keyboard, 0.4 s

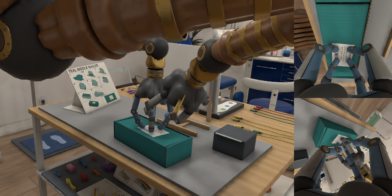R 71 278 797, -32 70 65, -31 -72 62, 28, tips 0 -17 179, 55 0 179, 0 30 179, -140 0 161. L 29 384 927, -3 100 -2, 6 3 100, 43, tips 0 32 179, 33 0 179, 0 -31 179, -31 -1 179. Base. Camera 1308, 1 29 96, 100 -3 0

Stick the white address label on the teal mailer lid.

R> x1 L> d4 f4 s4 middle 1 0 -1
